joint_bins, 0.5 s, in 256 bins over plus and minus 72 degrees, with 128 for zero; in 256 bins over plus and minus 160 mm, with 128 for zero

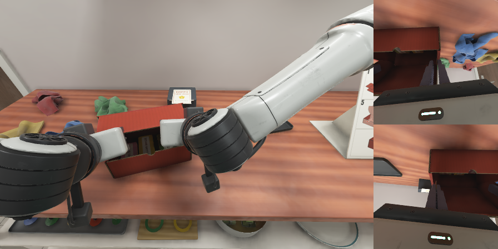R joints 121 28 -113 137 -129 85 122, 475 -100 111, 81 -2 -58, 9 99 9, 2. L joints 122 28 -114 135 -126 81 121, 476 95 104, 79 0 -62, -7 99 -9, 14. Torso joints 255. Base. Camera 150 -23 394, 74 -21 -64, -28 -96 0

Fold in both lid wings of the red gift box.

128 128 128 128 128 128 128 0 134 132 131 130 146 122 110 28 128 128 128 128
